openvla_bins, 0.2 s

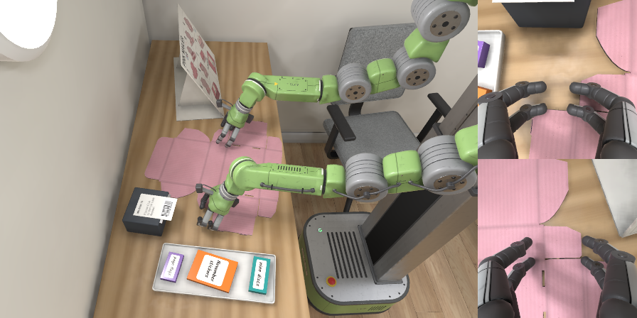R -51 -95 1282, -43 56 71, 15 -73 67, 75, tips 18 -46 147, 18 46 147, -18 47 146, -18 -46 147. L -109 184 1079, -51 58 64, 6 -72 69, 30, tips 18 23 130, 18 -23 130, -18 -23 130, -18 22 130. Base. Camera 976, 5 -62 -79

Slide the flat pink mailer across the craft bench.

141 136 122 128 124 121 153 128 128 128 128 128 128 128 127 128 128 128 128 152 136 122 127 124 124 61 128 128 128 128 128 128 128 128 128 128 128 128 128 128 128
